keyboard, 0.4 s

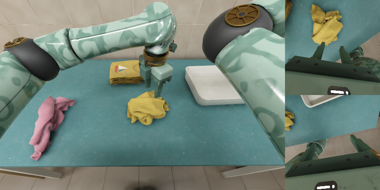R 421 172 196, 0 100 0, 100 0 0, 110. L 37 299 288, 0 100 0, 54 0 -84, 48. Base. Head 0 49. Camera 491, 0 75 66, 100 0 0

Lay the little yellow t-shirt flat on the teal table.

L> d3 f35 w29 e13 x11
